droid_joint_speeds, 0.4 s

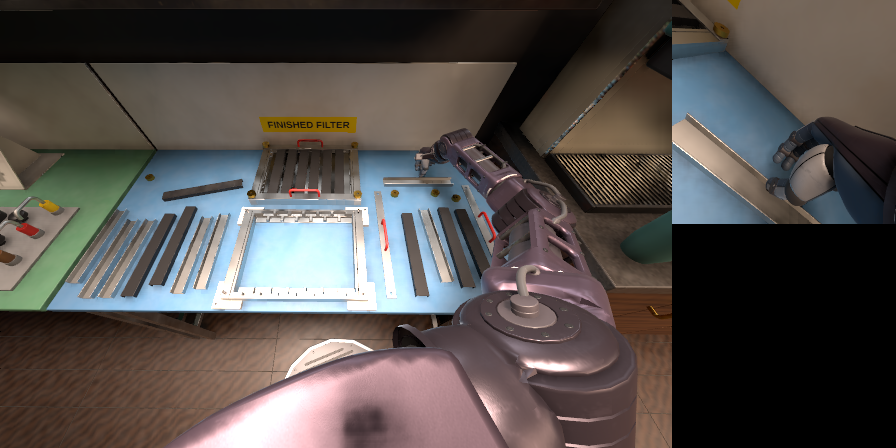R joints 44 58 -43 60 57 -48 18, 560 -492 44, 0 0 -100, 94 -34 0, 16, tips 13 25 104, 20 54 105, 5 54 105, -9 33 56, -18 33 50. Torso joints 665. Base. Head -20 56. Camera 118 -28 574, 53 -19 -83, -34 -94 0

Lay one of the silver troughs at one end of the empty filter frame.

[-0.07, -0.09, -0.01, -0.15, -0.06, 0.15, 0.01, 0.80, 0.000, 0.000, 0.000, 0.000, 0.000, 0.000, 0.000, 0.000, 0.000, 0.000, 0.000, 0.000, 0.000, 0.000, 0.000, 0.000, 0.000, 0.000, 0.000, 0.00, 0.00]
